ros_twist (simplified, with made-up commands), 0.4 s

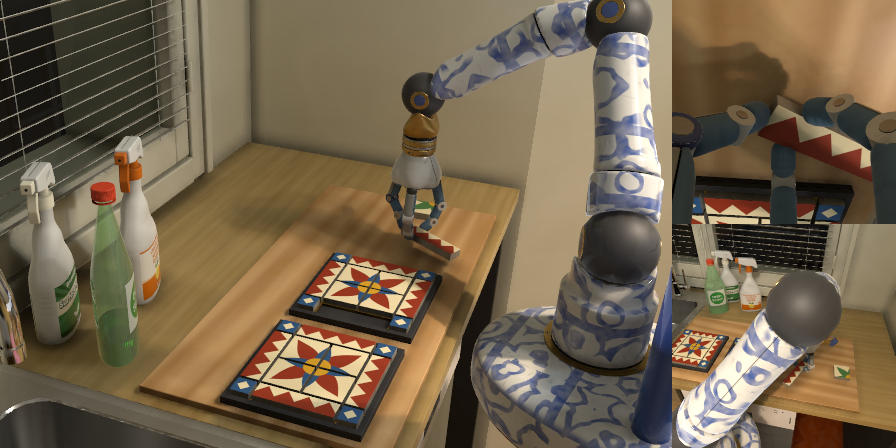R 444 -104 54, 0 0 -100, -98 20 0, 27, tips 0 -19 145, 20 11 146, -19 11 146. Base. Camera -154 1077 725, 48 -75 -45, -83 -56 4

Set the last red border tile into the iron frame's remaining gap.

twist: {linear: {x: -0.004, y: 0.186, z: 0.069}, angular: {x: -0.10, y: 0.01, z: 0.29}}
gripper: {position: 0.012}
thumb: {thumb_x: 0.000, thumb_y: 0.000, thumb_z: 0.000}
index: {index_x: 0.000, index_y: 0.000, index_z: 0.000}
middle: {middle_x: 0.000, middle_y: 0.000, middle_z: 0.000}
cmd_vel: {linear: {x: 0.000, y: 0.000}, angular: {z: 0.000}}
